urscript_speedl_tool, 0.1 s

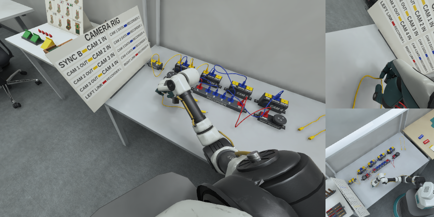R 33 577 522, 10 96 24, -93 0 37, 8, tips 18 31 106, 18 63 108, 7 43 74, -10 40 66, -21 39 60. Base. Head -29 50. Camera 1402, 2 80 60, 100 -3 0

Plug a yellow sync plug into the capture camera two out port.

speedl(in_tool([-0.014, -0.012, -0.029, 0.03, 0.02, 0.26]), a=5)
rq_move(231)
set_thumb([0.000, -0.020, 0.000])
set_index([-0.001, 0.013, 0.002])
set_middle([0.000, 0.000, 0.000])
set_ring([0.000, 0.000, 0.000])
set_little([0.000, 0.000, 0.000])
set_base([0.000, 0.000, 0.00])
set_head([0.00, 0.00])
